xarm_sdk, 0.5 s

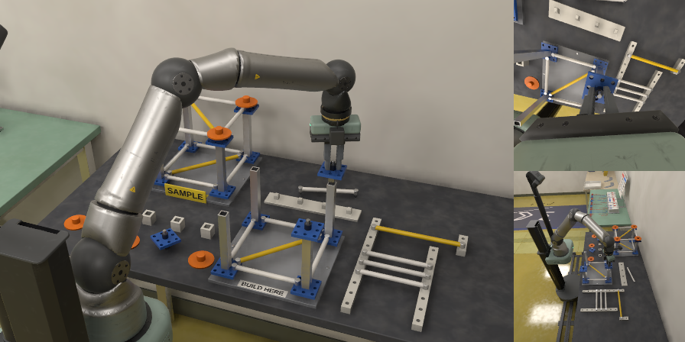R 519 -338 246, 0 0 -100, 37 -93 0, 15. Base. Camera -714 -633 1032, 78 31 -54, 36 -93 -2
arm.set_servo_cartesian([519.3, -337.8, 245.8, -180.0, -0.2, 21.8])
arm.set_gripper_position(116)
base.move(0.0, 0.0, 0.0)

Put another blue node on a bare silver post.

arm.set_servo_cartesian([519.5, -337.1, 220.4, -180.0, -0.2, 21.9])
arm.set_gripper_position(1)
